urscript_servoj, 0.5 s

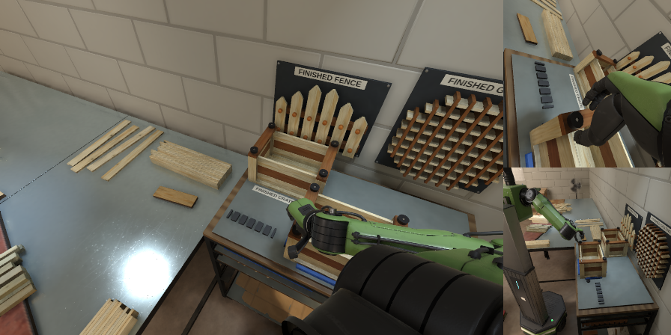R joints -38 58 135 -68 61, 322 -360 1067, 2 -21 -98, 96 -27 8, 47, tips 15 16 124, 24 78 125, 6 78 125, -10 40 66. Torso joints 931. Base. Head -35 47. Camera 115 -46 1686, 56 -39 -73, -58 -82 0
servoj([-0.6719, 1.0163, 2.3595, -1.1890, 1.0732])
rq_move(129)
set_thumb([0.015, 0.016, 0.124])
set_index([0.024, 0.078, 0.125])
set_middle([0.006, 0.078, 0.125])
set_ring([-0.010, 0.040, 0.066])
set_torso([0.931])
set_base([0.000, 0.000, 0.0000])
set_head([-0.6135, 0.8189])

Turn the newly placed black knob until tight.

servoj([-0.6975, 1.0594, 2.3458, -1.1092, 1.0350])
rq_move(128)
set_thumb([0.015, 0.015, 0.124])
set_index([0.024, 0.079, 0.125])
set_ring([-0.010, 0.041, 0.066])
set_base([0.000, 0.000, -0.0002])
